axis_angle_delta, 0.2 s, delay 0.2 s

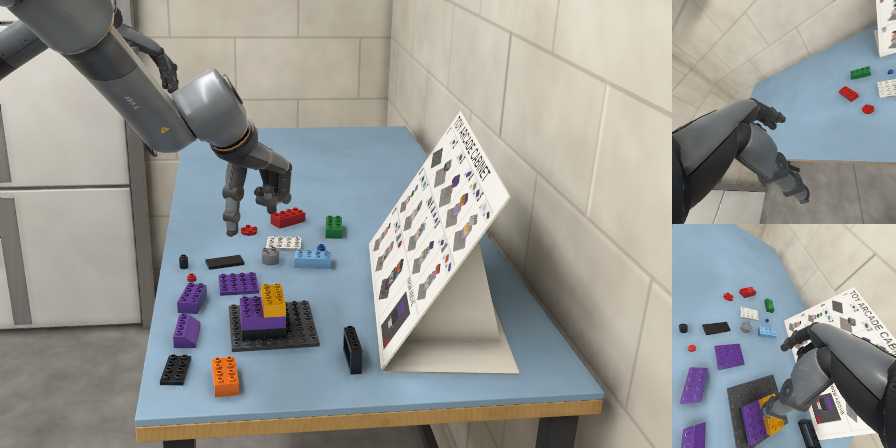R 467 -367 166, -1 1 -100, 96 27 -1, 57, tips 17 -4 123, 28 96 125, 6 43 75, -13 40 66. L 528 121 248, 0 0 -100, -100 0 0, 96, tips 17 13 122, 29 -106 123, 6 -107 125, -18 -107 121. Base. Camera -115 -1295 617, 57 72 -39, 79 -61 2

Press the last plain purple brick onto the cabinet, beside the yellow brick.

right position: -2.4 4.9 -1.7; rotation: 0.00 -0.01 1.00 20.9; gripper: 5.7; thumb: 0.0 0.0 0.0; index: 0.0 0.0 0.0; middle: 0.0 0.0 0.0; ring: 0.0 0.0 0.0
left position: 0.0 0.0 0.0
base: 0.0 0.0 0.0
